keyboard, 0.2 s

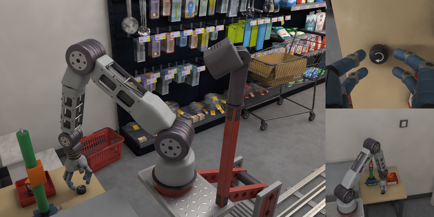R -389 867 941, 0 100 0, -80 0 -60, 46, tips 19 -31 146, 18 31 147, -18 31 146, -18 -31 146. Camera 926, 0 46 89, 100 0 0

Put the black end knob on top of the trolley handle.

> d1 f15
